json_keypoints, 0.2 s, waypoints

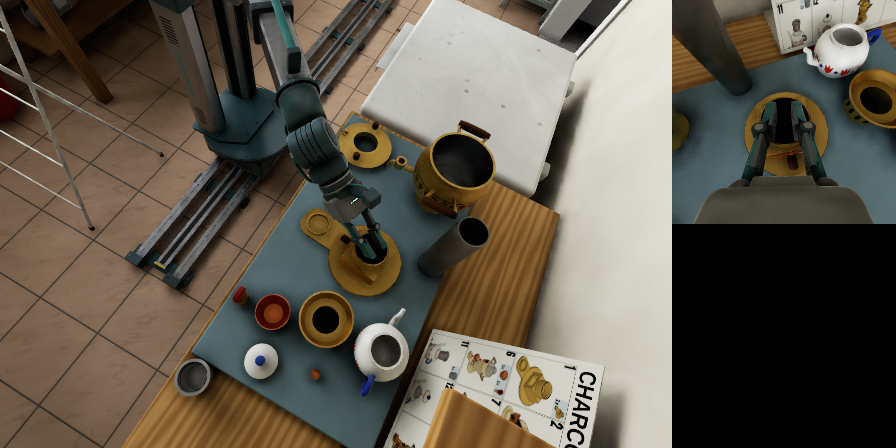R 767 -571 102, 77 -26 -59, -32 -95 0, 20. Camera 746 -832 718, -10 39 -91, 88 47 11
{"arm": {"points": [674.8, -539.1, 172.6, 773.3, -551.6, 102.3, 760.3, -589.7, 102.3]}}

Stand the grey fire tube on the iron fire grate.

{"arm": {"points": [663.7, -534.6, 214.8, 762.2, -547.9, 144.6, 748.7, -585.9, 144.6]}}
